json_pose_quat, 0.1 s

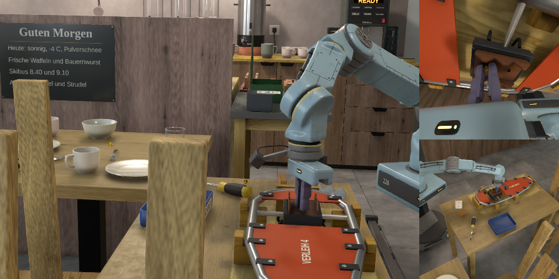R 617 365 77, 1 1 -100, 9 -100 -1, 8. Base. Camera 1077 1417 445, -25 -95 -21, -97 25 2
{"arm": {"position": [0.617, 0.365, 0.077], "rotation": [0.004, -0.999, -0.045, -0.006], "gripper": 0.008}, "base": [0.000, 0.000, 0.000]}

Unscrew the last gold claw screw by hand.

{"arm": {"position": [0.616, 0.365, 0.074], "rotation": [0.003, -0.999, -0.042, -0.005], "gripper": 0.000}}
